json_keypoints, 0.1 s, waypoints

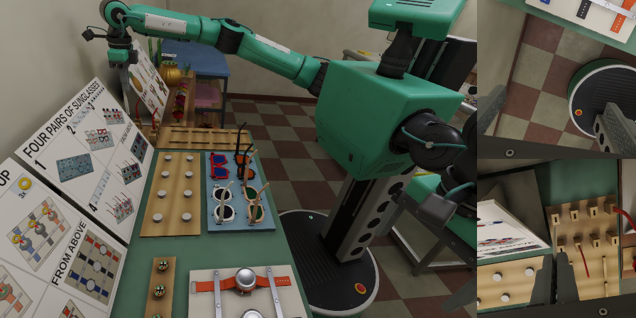R 787 -308 216, 0 -1 -100, -18 -98 1, 3. L 367 446 223, 0 0 -100, 0 -100 0, 110. Base. Camera 710 563 524, -31 -77 -57, -95 30 11
{"right": {"points": [787.3, -306.8, 335.7, 789.4, -296.8, 215.6, 785.3, -319.4, 215.8]}, "left": {"points": [367.1, 446.7, 342.7, 366.9, 381.5, 222.8, 366.8, 511.5, 222.6]}, "base": [0.0, 0.0, 0.000]}

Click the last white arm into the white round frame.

{"right": {"points": [758.4, -266.2, 365.7, 760.1, -257.6, 245.6, 756.4, -277.3, 245.8]}, "left": {"points": [367.2, 446.6, 342.6, 367.1, 381.5, 222.7, 367.0, 511.5, 222.5]}}
